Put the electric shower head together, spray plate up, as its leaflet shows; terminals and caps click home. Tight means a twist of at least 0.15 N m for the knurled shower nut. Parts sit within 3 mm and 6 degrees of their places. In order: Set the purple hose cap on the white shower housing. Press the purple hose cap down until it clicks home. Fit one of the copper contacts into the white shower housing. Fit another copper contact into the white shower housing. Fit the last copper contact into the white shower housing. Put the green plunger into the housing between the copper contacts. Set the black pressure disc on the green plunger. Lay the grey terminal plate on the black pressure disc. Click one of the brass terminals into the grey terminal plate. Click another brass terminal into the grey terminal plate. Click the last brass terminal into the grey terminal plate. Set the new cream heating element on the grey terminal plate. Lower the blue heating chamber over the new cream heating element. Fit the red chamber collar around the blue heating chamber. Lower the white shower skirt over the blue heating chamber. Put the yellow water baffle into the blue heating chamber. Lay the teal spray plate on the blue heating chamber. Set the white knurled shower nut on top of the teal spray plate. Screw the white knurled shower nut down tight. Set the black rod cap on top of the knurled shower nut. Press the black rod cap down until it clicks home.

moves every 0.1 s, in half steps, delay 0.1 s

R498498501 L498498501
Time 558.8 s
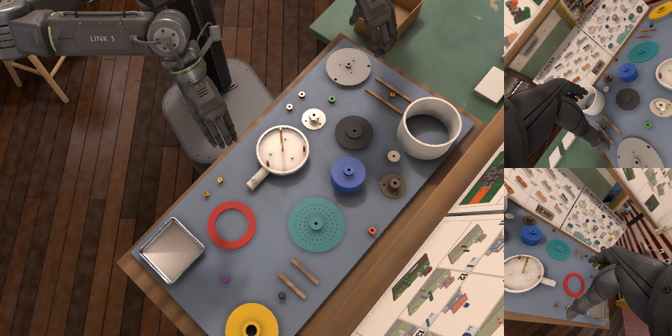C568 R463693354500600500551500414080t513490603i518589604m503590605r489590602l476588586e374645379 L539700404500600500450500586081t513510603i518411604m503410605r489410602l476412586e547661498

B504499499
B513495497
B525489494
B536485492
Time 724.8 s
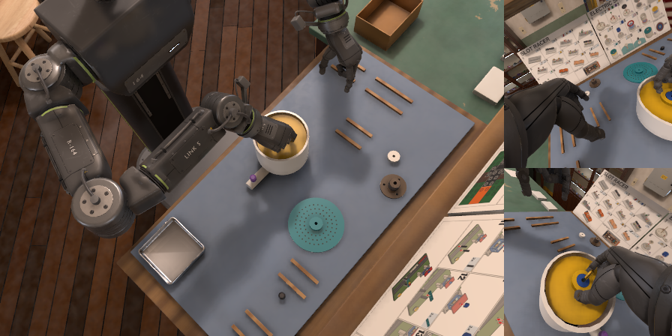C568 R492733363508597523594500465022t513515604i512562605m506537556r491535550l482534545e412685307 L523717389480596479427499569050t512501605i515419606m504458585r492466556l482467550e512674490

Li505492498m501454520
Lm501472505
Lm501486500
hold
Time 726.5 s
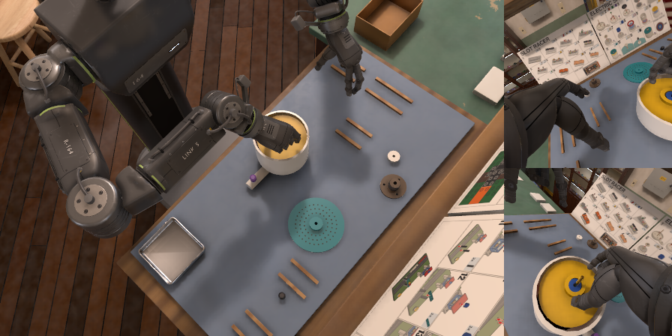C568 R493728358508597523594500465037t513505604i513574605m506537561r491535553l482534547e410683306 L523717389480596479427499569081t512510603i520413605m506410605r492466556l482467550e512674490

R537496397496500501500l500500501e481492492
R542500386496500501500r500499501l500500501e488496494
R542500380494500499500l500500501e493498498
R542498380493500500500l500500501
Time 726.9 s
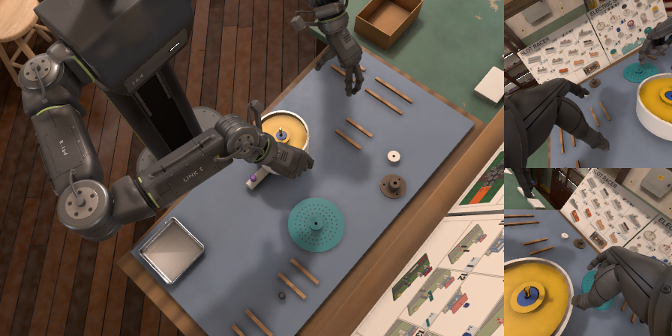C568 R501727339507598520594500465036t513506604i512573605m506537562r491534555l481534548e407682305 L523717389480596479427499569081t512510603i520413605m506410605r492466556l482467550e512673490

R538506388r500499501
R534516399494500499500
R527538420496500501500l501500501
R520558440l501499502
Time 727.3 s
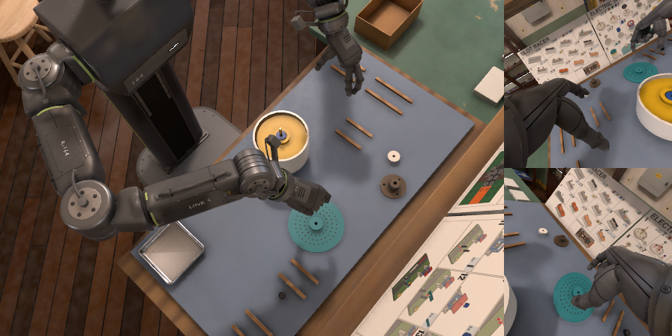C568 R508730321506598517594500466036t513506604i512573605m506537562r491534555l481534549e409684305 L523717389480596479427499568081t512510603i520413605m506410605r492466556l482467550e512673491

R511580464497500500500l501499501
R505596484e510548510
R499588496e509540508
R497570500
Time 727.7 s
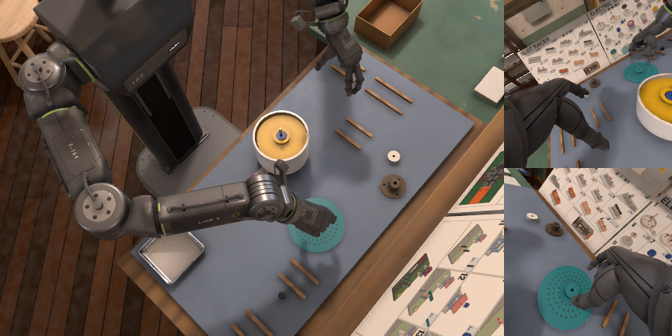C568 R510745316506598516594500466036t513506604i512573605m506537562r491533556l482533550e411691307 L523717389480596479427499569081t512510603i520413605m506410605r492466556l482467550e512673491

R496542501
hold
hold
hold
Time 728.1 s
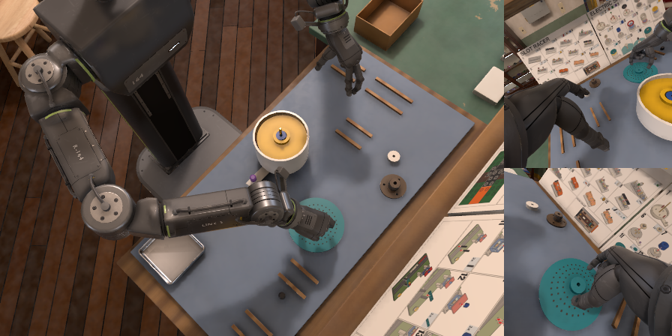C568 R510751316506598516594500466036t513506604i512573605m506537562r491533556l482533550e411694307 L523717389480596479427499569081t512510603i520413605m506410605r492466556l482467550e512673491

hold
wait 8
R498512501500502500500t500503500i500496500 L506508491502500499500t500491501i500503500m500504500
R500524500t500504500i500495500 L518518481505500496500t500486501i500509500m500510500
R500534500t500504500i500495500 L535536463507500492500t500485501i500510500m500511500
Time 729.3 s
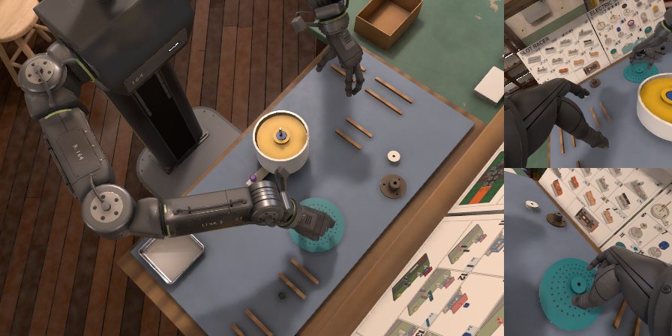C568 R510752316506598516594500465033t513508604i512570605m506537562r491533556l482533550e412695308 L525718388480596480427499568073t512502604i520418607m506415605r492466556l482467550e513672489

R499534498t500504500i500495500 L548548451508500491500t500494500m500511500
R497524500t500504500i500495500 L560560440509500488500t500498500i500500499m500503500
Rt500504500i500495500 L566564435510500487500t501492500i499500500m500502500r500500499l500500499
Rt500504500i500495500 L571568431512500486500t500497500i500501500m500502500r500501500l500499500
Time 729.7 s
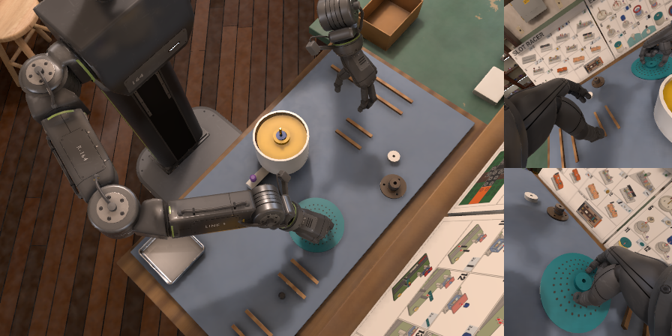C568 R511757316506598516594500465025t513512605i512563605m506537562r491533556l482533550e412697309 L535728379486598486427499569057t513494604i520424605m505423605r492466555l482467550e518670476

Rt500504500i500495500 L571570431512500486500i500504500m500505500
Rt500504500i500494500 L573570430511498484500m500505500
Rt500505500i500499500 L570570430511498484500t500499500i500499500m500501500
Rt500505500 L567566432511498484500t500501500i500502500m500501500l500501500
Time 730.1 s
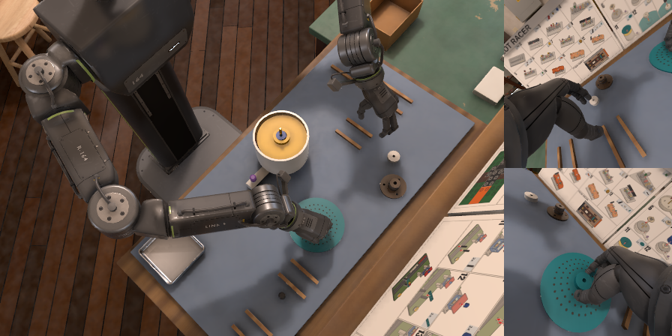C568 R511757316506598516594500465020t513515605i512559606m506537562r491533556l482533550e412697309 L547739369492599493427499568052t512492604i520427605m505428606r492467556l482467550e522671462

Rt499505500 L561560439510500487500
Rt499505500 L548548451507500490500
Rt499505500 L535534466506500491500
Rt500503500 L518518481
